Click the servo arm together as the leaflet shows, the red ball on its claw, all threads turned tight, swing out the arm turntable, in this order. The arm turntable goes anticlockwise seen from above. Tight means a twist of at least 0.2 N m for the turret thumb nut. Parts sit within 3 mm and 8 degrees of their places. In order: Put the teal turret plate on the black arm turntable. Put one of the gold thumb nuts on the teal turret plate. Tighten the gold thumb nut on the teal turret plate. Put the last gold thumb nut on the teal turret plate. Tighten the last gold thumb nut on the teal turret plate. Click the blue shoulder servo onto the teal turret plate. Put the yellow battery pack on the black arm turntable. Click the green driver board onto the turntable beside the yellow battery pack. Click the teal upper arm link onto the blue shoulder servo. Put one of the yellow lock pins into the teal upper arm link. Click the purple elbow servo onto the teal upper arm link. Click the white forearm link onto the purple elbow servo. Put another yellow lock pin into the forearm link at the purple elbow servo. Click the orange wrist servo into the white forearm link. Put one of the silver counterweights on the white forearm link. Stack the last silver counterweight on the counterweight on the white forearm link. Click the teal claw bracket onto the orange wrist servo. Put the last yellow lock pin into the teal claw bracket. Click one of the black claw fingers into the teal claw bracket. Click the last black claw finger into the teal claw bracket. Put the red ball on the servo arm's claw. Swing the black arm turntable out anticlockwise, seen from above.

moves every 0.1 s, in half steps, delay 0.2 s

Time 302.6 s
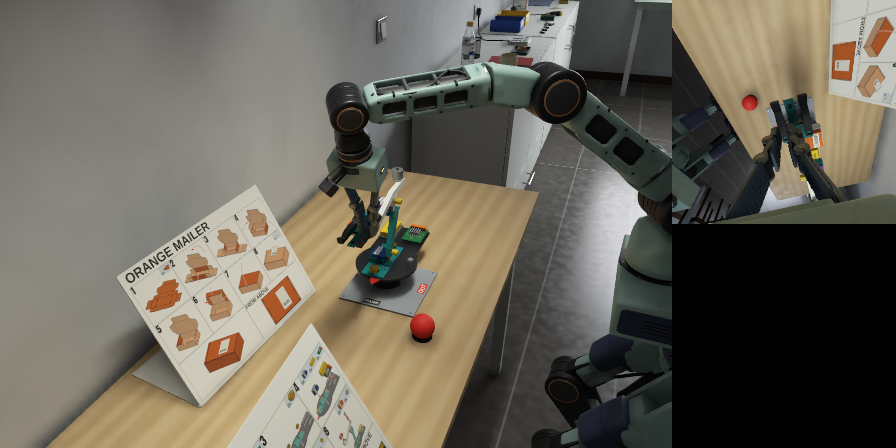C530 R506645500512596526410500543011e585578492

R498494500
R500494500
hold
R500496498
hold
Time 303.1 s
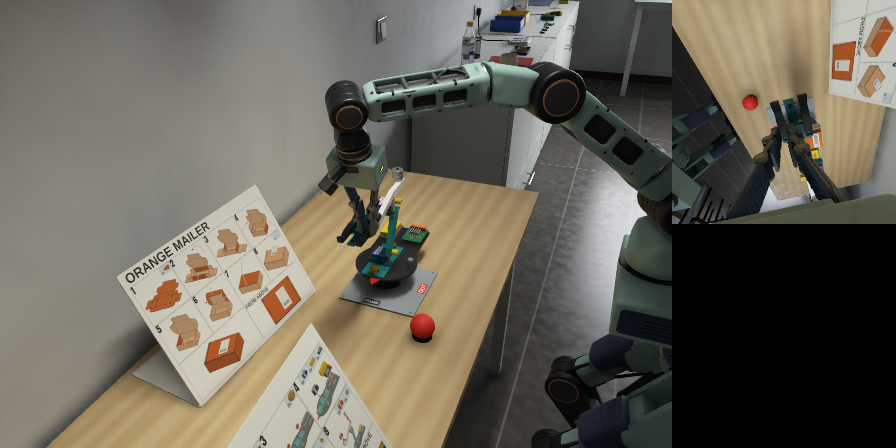C530 R506644501512596525410500543011e585579493

R500496498500500500510
R500500498
R500504500
R500508500
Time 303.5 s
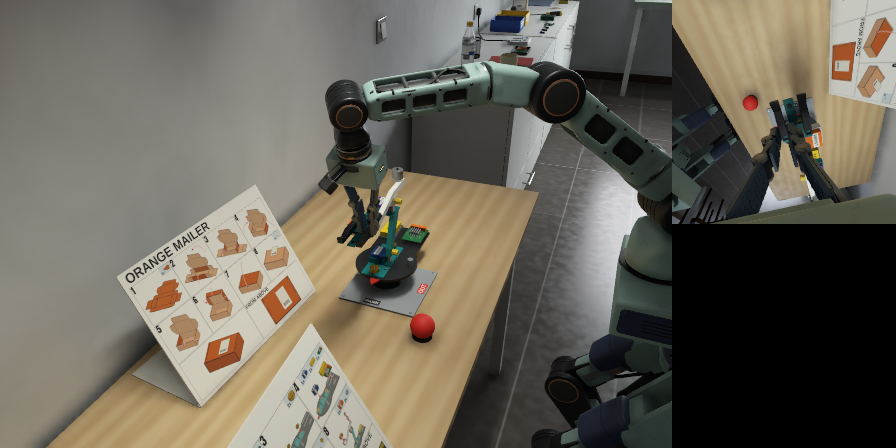C530 R506644500512596524410500543017e585578493

hold
hold
hold
R499478496
R503460490
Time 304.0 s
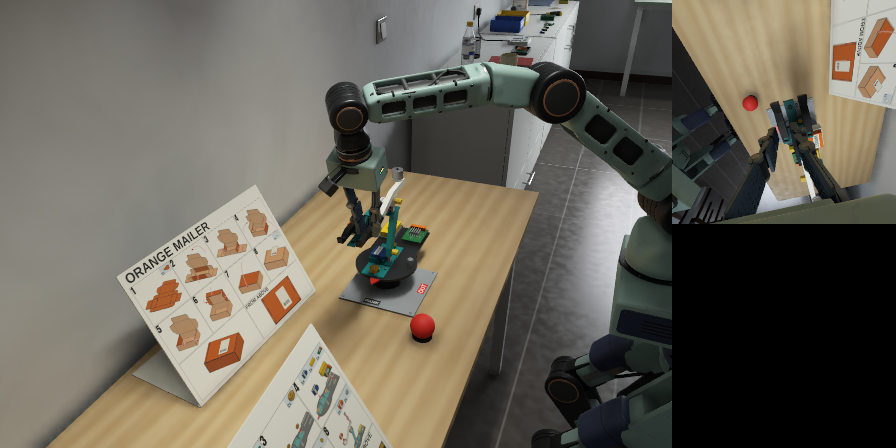C530 R506645500512596525410500543021e585578493

R520464487498500502500
R543480488496502503500
R567488488494502503500
R579502486493502505540e585426504
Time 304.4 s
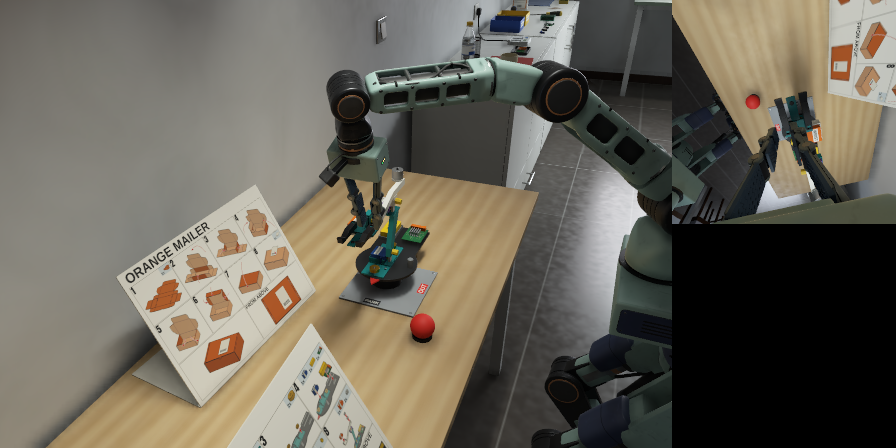C530 R507639498511596524410500543021e587576492

R577528487491504505540e579438505
R563556491488506504540e560458509
R544586494488506504540
R528604496489504506532
